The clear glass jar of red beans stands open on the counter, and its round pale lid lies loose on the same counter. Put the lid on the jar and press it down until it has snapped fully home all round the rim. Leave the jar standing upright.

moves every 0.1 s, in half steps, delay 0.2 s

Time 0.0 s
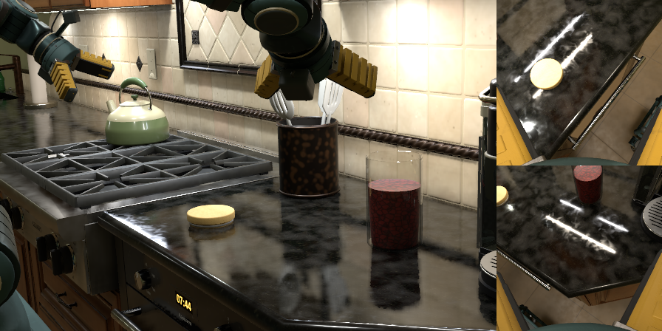C512 R523529473526559576595500468087e431481412 L427536597575564482460523411087e351479535

hold
R504500516502500498500
R512500539504500496500
R519502566503500494500
R526502590505500491500
R526502604507500491500
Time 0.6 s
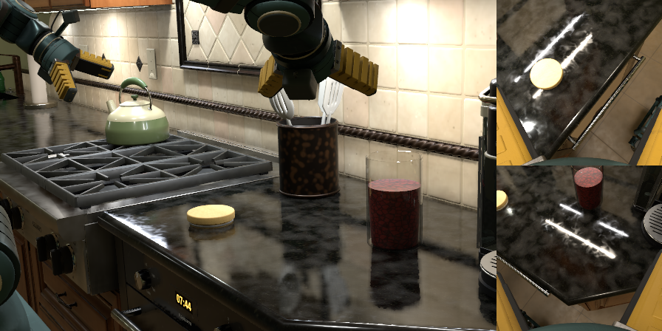C512 R525529478527557577595498468087e433481413 L427536596575564482460523411087e351479535

R526504608507502491500
R524504604507502491500
R520504606509502491500
R518508609507502491500
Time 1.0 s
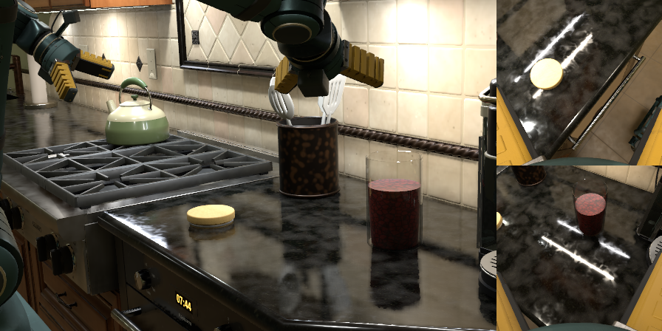C512 R530529501531552580594494468087e444482419 L427536597575564482460523411087e351479535

R516510607507502493500
R508512610507502493500
R504514606506504495500
R496516605506504497500
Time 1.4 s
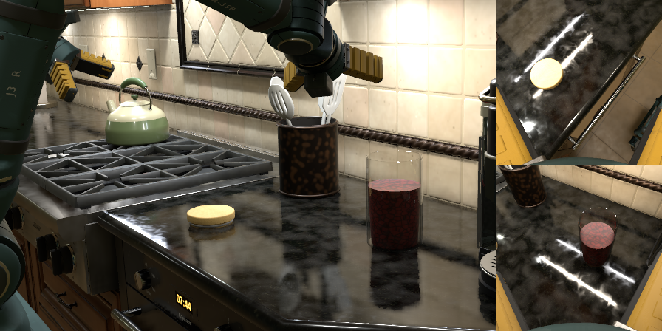C512 R534531521534547582594490467087e455483429 L427536597575564482460523411087e351479535

R487522604504504500500
R479528603502506500500
R475530599502506502470
R469534598500506504500
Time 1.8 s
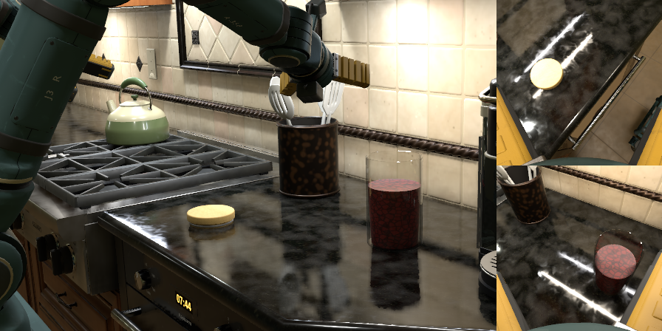C512 R533536547537543582593490463087e465487442 L427536597575564482460523411087e351479535

R462538595498506504500
R456542589494506505500
R449548586495506507500
R442550579493506509500
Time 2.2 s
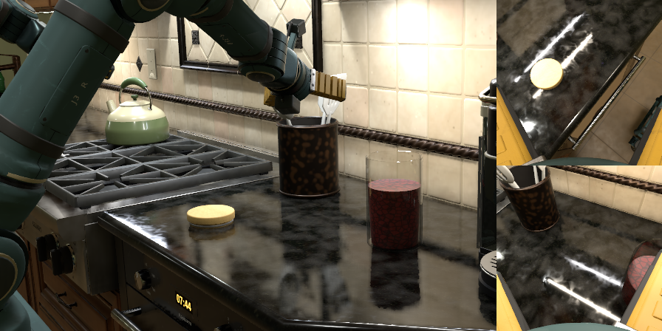C512 R525544568540545580591492459087e470492456 L427536597575564482460523411087e351479535

R443554567489506511500e437500600
R444548557489504509500e403498605
R452534542492502505500e401500590
R463526526492502505500e415506570
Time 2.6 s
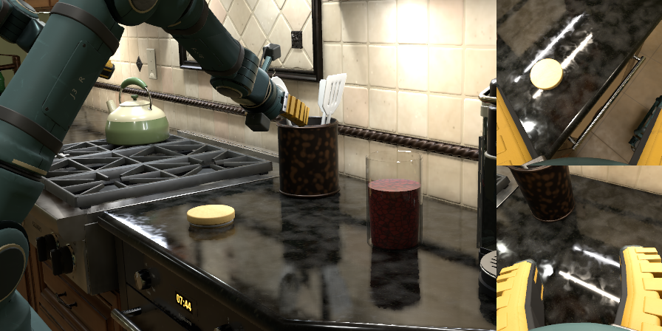C512 R515554582539552576590496456059e463493476 L427536596575564482460523411087e351479535

R468526522492502505500e430512558
R461534527491502507500e430522560
R444548536487504510500e412534574
R428558542485504510500e400548580
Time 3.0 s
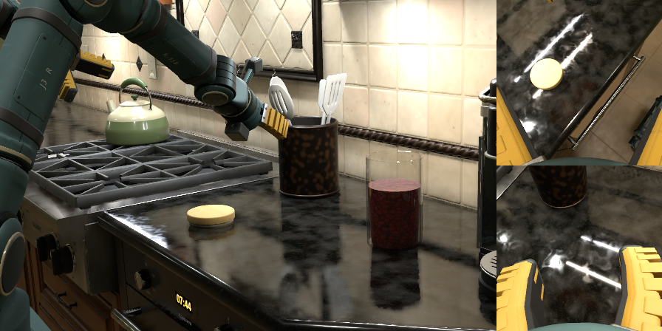C512 R506561590538558572589497455058e444495493 L427536596575564482460523411087e351479535

R422562541483502510500e405556571
R420564539481502512500
R421564535481504512500
R427560532483504510500
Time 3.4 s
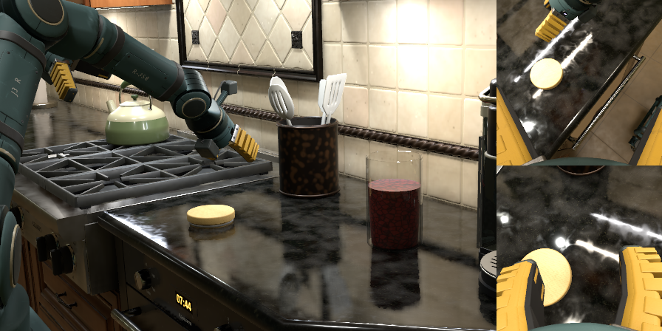C512 R491573599534568565589499454058e424504509 L427536597575564482460522411087e351479535

R440546525485502510500
R461530514491500507500
R483514506496500502500
hold
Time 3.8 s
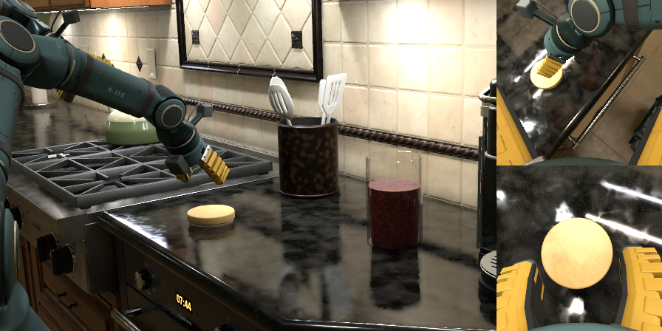C512 R475586606529579554588500452058e410517518 L427536597575564482460523411087e351479535

hold
hold
hold
R508510519500496502500
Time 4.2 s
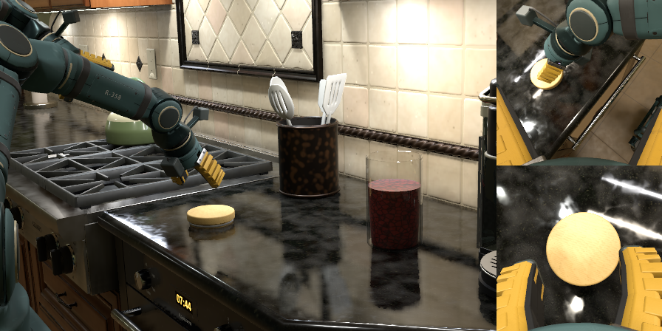C512 R474587606529580553588500452058e409518519 L427536597575564482460523411087e351479535

R517518542500492502500
R525526558500488500500
R527526563500488500500
R530528567500486500500
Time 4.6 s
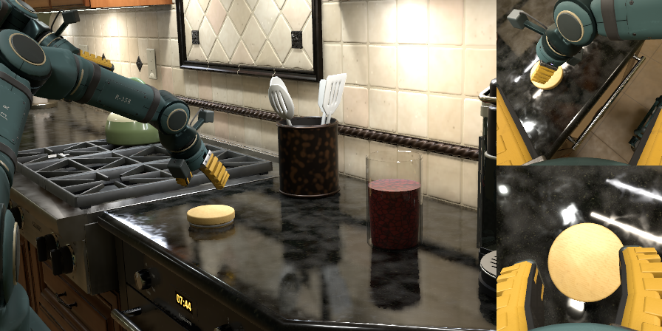C512 R475589611527580554589500455058e413522522 L427536596575564482460523411087e351479535

R527532565502486500500
R522548554502488500500
R516558538502492500500
R508550521
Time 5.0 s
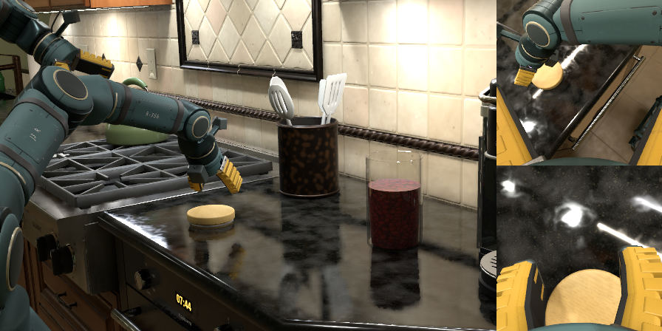C512 R482596626521580556594500465058e426537528 L427536597575564482460523411087e351479535

R503536506
R496516486
R490504465
R481498442
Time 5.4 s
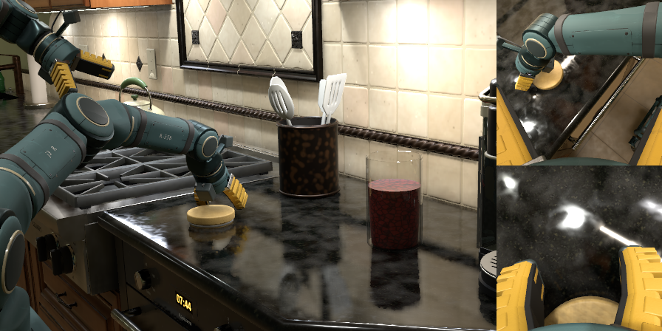C512 R484606629520580557594500467058e432548531 L427536597575564482460523411087e351479535

R477500424e465416476
R475500416
R474500414
R474500412
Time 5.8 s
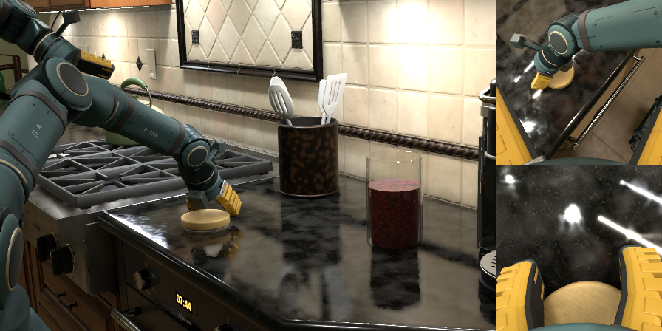C512 R480606616520579558594500467058e426533527 L427536597575564482460522411087e351479535

R477502416
R483502434
R488502451
R489502459e535470468
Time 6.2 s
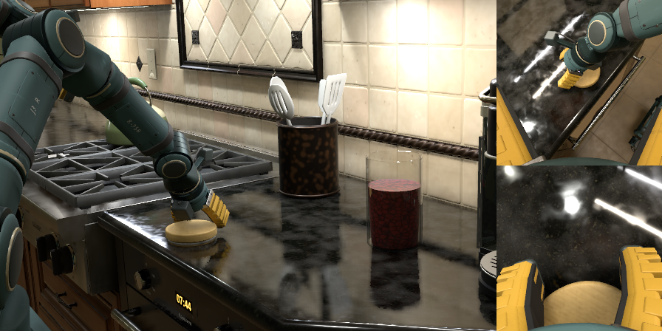C512 R474606598520579558594500467058e428515517 L427536597575564482460523411087e351479535

R489500459e533472468
R487502457e498478482
R487502455498498500500e457484495
R488502465e452490499
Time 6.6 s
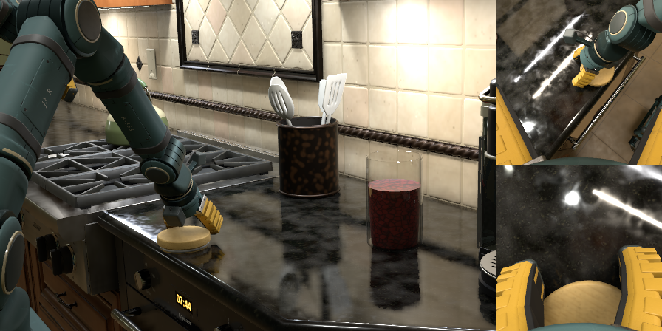C512 R472606590520579557594500467058e436507509 L427536597575564482460522411087e351479535

R494500479500500500500e472494499
R499484488497498494500e496484486
R497464492492494485500e538468462
R493450493489490477500e570460442
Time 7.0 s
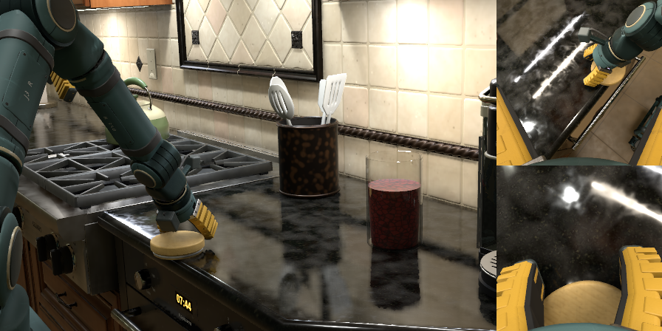C512 R469606582520580557595500468058e428504508 L427536597575564482460523411087e351479535

R494450485485486472500e560466445
R492460481486484467500e518474462
R485478475484484468500e478482482
R483486474484486468500e459486493
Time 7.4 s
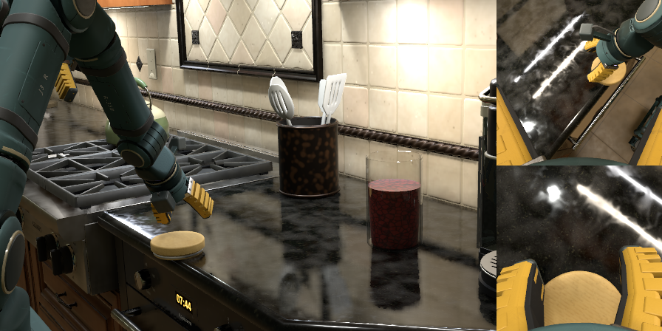C512 R468597580528580553595483475058e438497498 L427536596575564482460523411087e351479535

R487490471485486470500e457488495
R488492469484486468500
R487492469484486468500
R483494472484486468500
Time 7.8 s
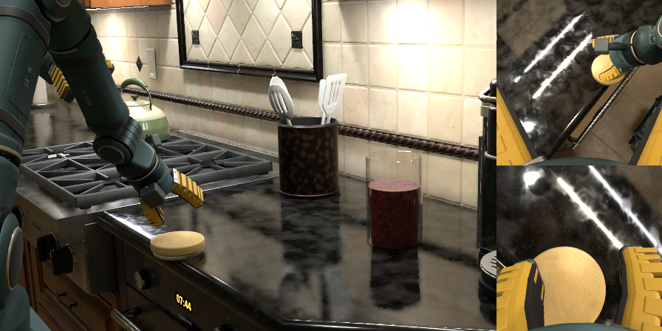C512 R465593574543577547589456491058e431493495 L427536597575564482460523411087e351479535

R483498476485486470500
R479504476482484468500
R475510479484484468500
R474514481484486468500
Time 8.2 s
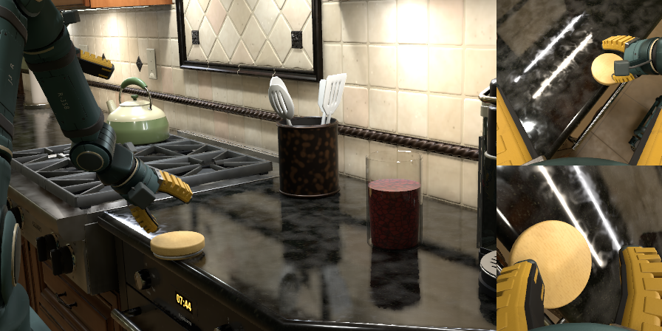C512 R462592568554571544578438505058e422492494 L427536597575564482460522411087e351479535

R474518481484486468500
R476518485487488471500
R478516486489490477500
R487510491492494485500
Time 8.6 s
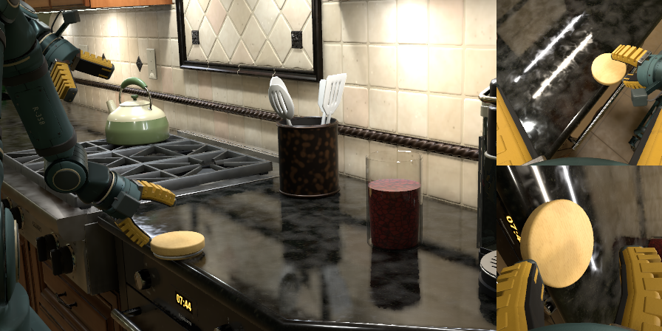C512 R456595563567560543556421523058e413494497 L427536597575564482460522411087e351479535

hold
hold
R500500500
hold
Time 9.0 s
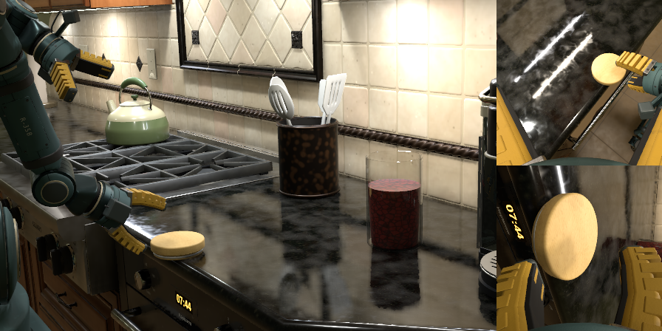C512 R453597562571556543548417529058e407496499 L427536597575564482460523411087e351479535

R498510500504500496500
R496524500508500485500
R492536499513498476500
R490544499519498472500
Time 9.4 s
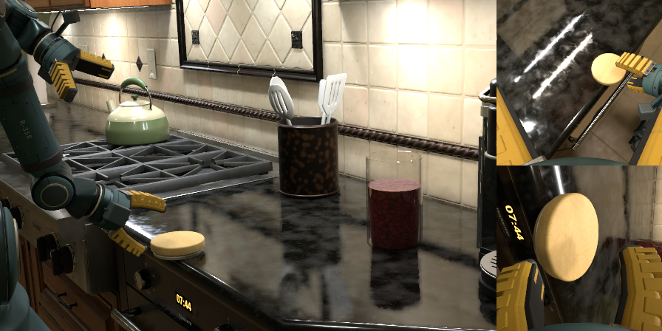C512 R453598562572553544546415527058e406497500 L427536596575564482460523411087e351479535

R496542502521498468500
R507530507520500466500e445584548
R513518509521500468500
R517512510521500468500e486572540
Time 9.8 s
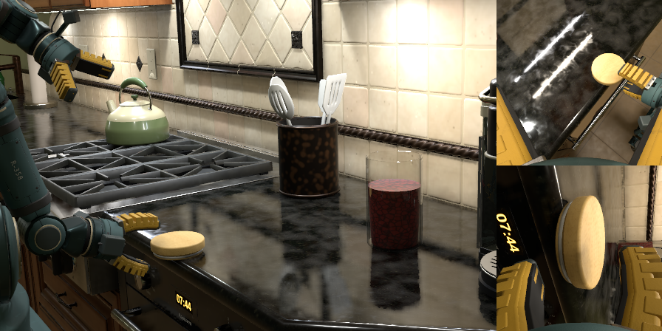C512 R452606562580533550528406517058e396511511 L427536597575564482460523411087e351479535

R515508510517500472500e514554537
R513508507512500481500e517538526
R506504503507500489500e510524515
hold
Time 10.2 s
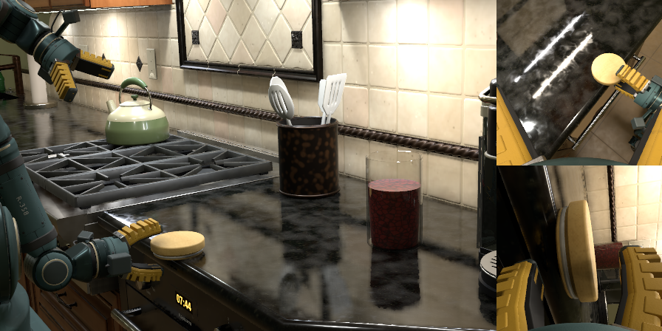C512 R455609564585506553505400503058e393526520 L427536597575564482460523411087e351479535

hold
R500500500500500500460
R500500500500500500460
R500500500500500500460
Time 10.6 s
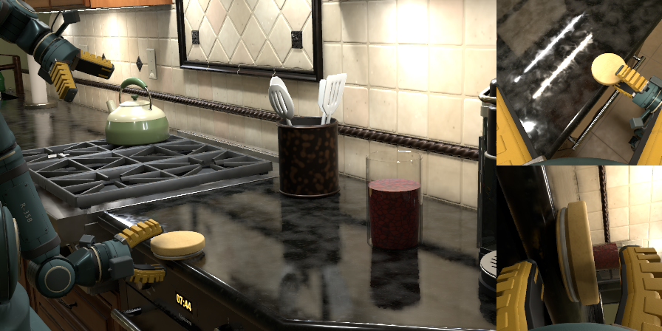C512 R456610564585500553500400500058e394529522 L427536597575564482460523411087e351479535

hold
hold
R500500500500500500460
R500500500500500500477
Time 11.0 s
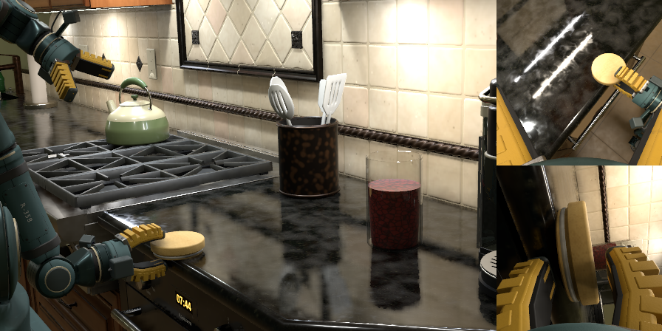C512 R456610565585500553500400500043e394529522 L427536597575564482460523411087e351479535

hold
hold
hold
R500482498
R504460498
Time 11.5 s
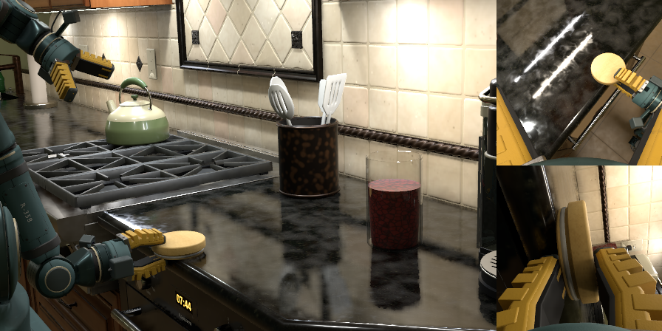C512 R456610565585500553500400500022e394529522 L427536597575564482460523411087e351479535

R522434498498500504500
R544418497497500506500
R568422494493500509500
R586434494493500511500
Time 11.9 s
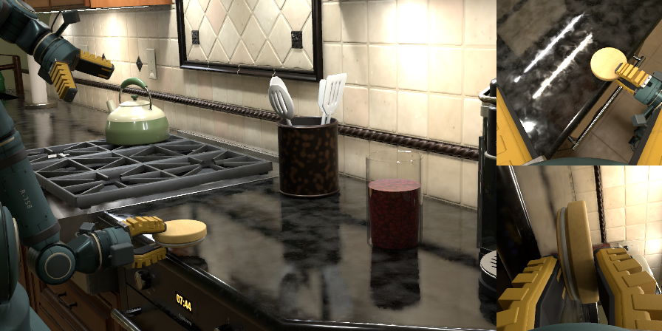C512 R458601564585501553501400501022e396521518 L427536597575564482460523411087e351479535

R596438495493500513500e568436458
R596440493493500513500
R594438494491500511500
R592440494491500511500
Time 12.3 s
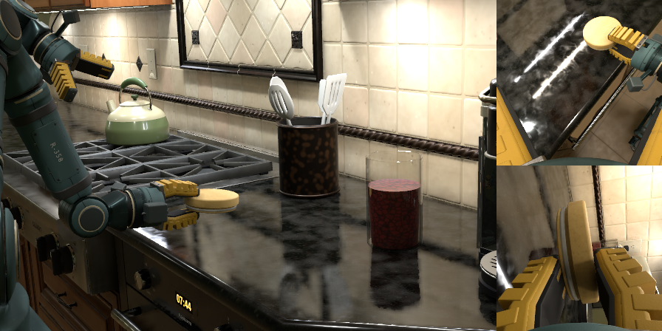C512 R475586563584511552509401506022e409505509 L427536597575564482460522411087e351479535

R594440496493500513500
R594440496493500513500
R592444494493500513500
R594446494491500513500e542482465
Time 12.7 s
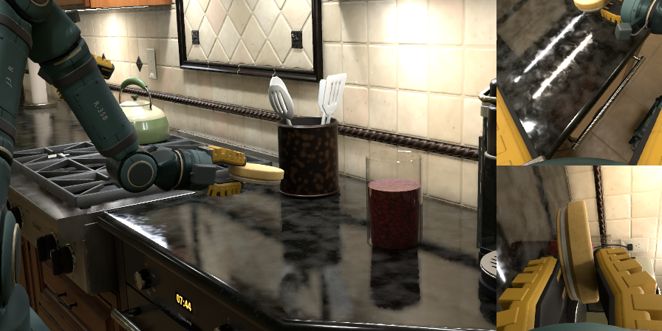C512 R496573562583522551518402511022e424494498 L427536597575564482460523411087e351479535

R602450493491500513500
R600458495493500513500
R606466494491500513500
R608472494491500513500
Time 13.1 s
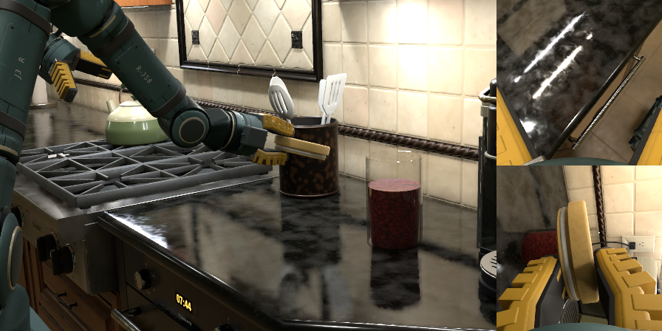C512 R517561561580533550528406517022e434490489 L427536597575564482460523411087e351479535

R608482494491500513500
R604490494491500513500
R584496495493500511500
R558498498497500508500
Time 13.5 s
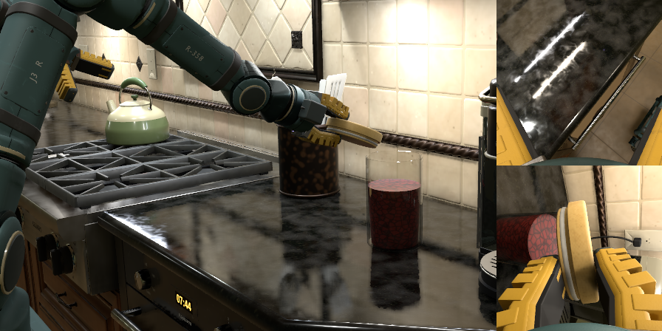C512 R540555559576544547538410523022e445493490 L427536597575564482460523411087e351479535

R528500499498500504500
hold
hold
hold
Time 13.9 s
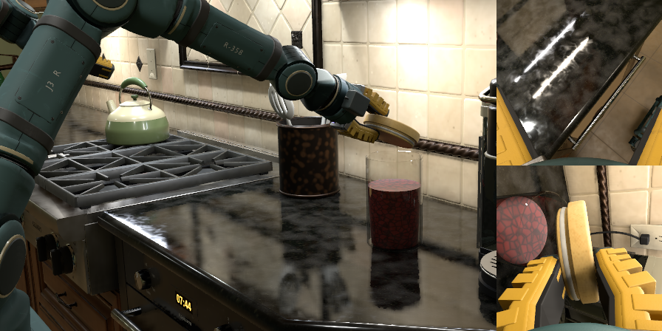C512 R554554558573551545543414526022e452498494 L427536597575564482460523411087e351479535

hold
R509508511502502498500
R517516522504502496500
R519526524504500496500
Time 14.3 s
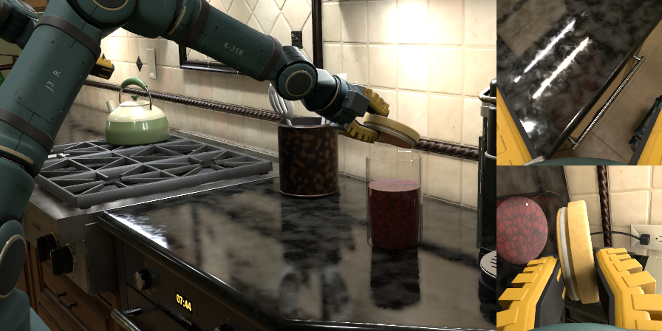C512 R554554558573551545543414527022e452498494 L427536597575564482460523411087e351479535

R516526518504500496500
R509518509
R502510504500500500528
R500504502500500500500
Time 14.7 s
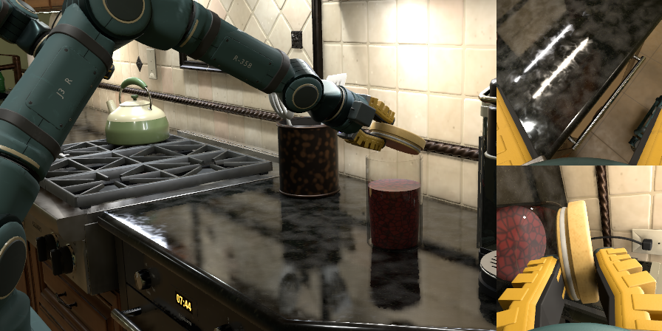C512 R558559563575548546541412524022e456503497 L427536597575564482460522411087e351479535

R500502500
hold
hold
hold
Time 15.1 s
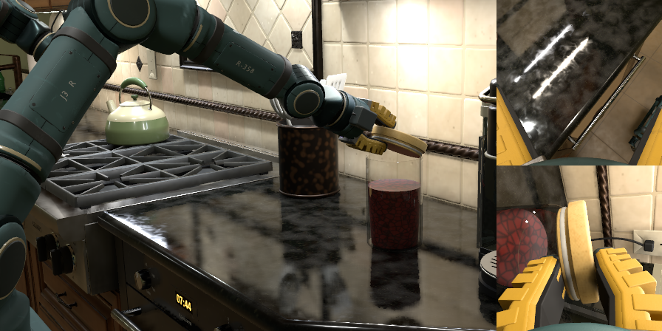C512 R558561563575547546541412524023e457504497 L427536597575564482460523411087e351479535

R500502500498500502500
R500504500493500511500
R500506498488500519500
R498508498485498524500
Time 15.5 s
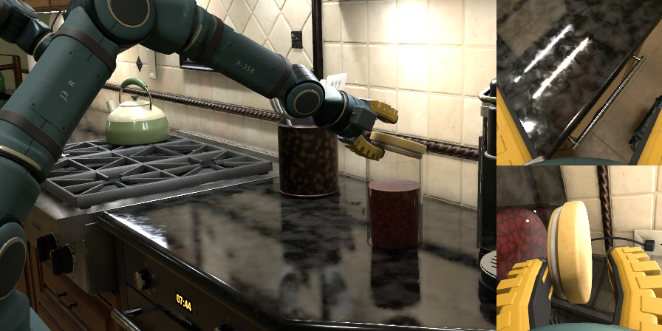C512 R558561563575548545541412524045e457504498 L427536597575564482460523411087e351479535

R498510498483498528500
R500510496481500530500
R496514496481500528500
R494516497486500520500
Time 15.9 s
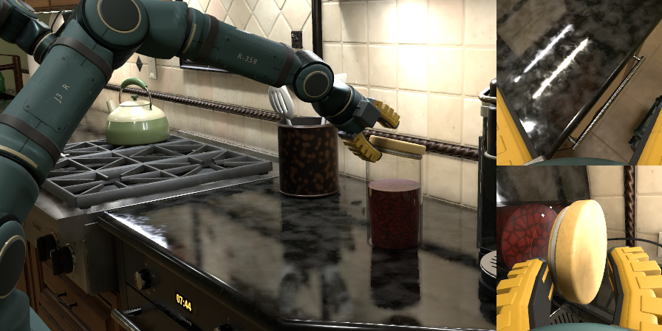C512 R558562563567562541553421532045e454509505 L427536597575564482460523411087e351479535

R491514495491500513500
R489510493
R489504491498500502500
R491486495
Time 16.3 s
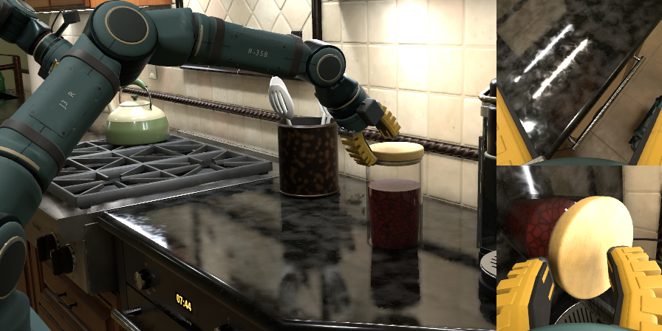C512 R556565562553578533567437541045e456514507 L427536597575564482460523411087e351479535

R498466500500500500460
R515462508500500500460
R528466517500500500460
R534480520
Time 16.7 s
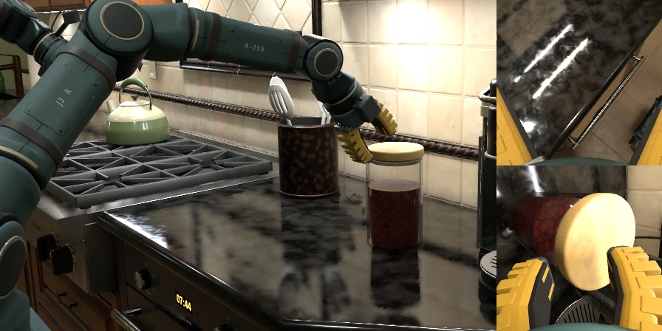C512 R555562561553579532567438541045e455512507 L427536597575564482460523411087e351479535

R530492519500500500461
R517498510
hold
hold
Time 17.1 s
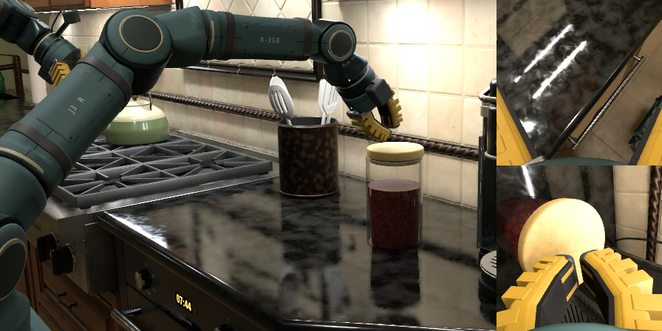C512 R561558565553579532567439541002e462518507 L427536597575564482460523411087e351479535

hold
hold
hold
R513504509
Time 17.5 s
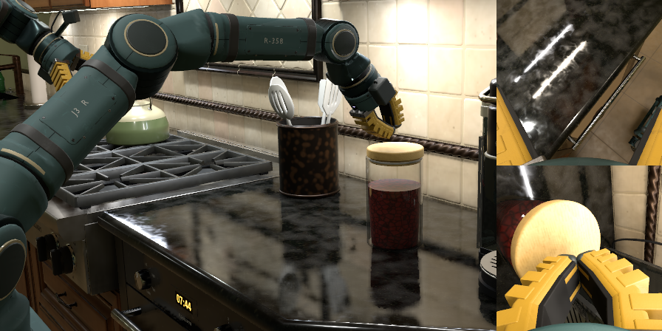C512 R562557565553579532567439541000e463519507 L427536597575564482460523411087e351479535

R526506515
R532516517
R528520517
R517520512502500500500
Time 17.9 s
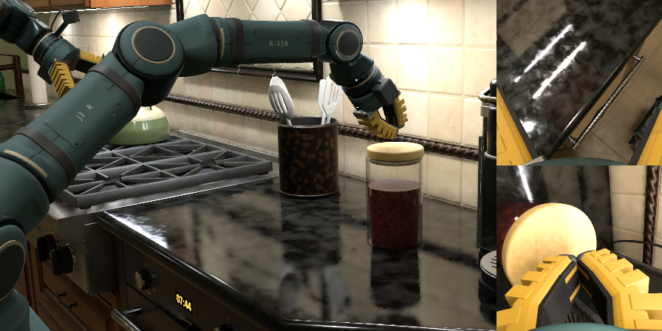C512 R563558566553579532567438541000e467522507 L427536596575564482460523411087e351479535

R507516505
R500512502
R500512500
R498512498
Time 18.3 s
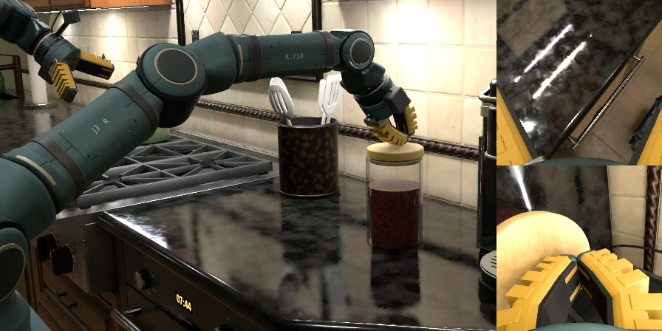C512 R569562569553579532567438541000e472529507 L427536597575564482460523411087e351479535

R496512498
R498514498
R500516500
R502522500
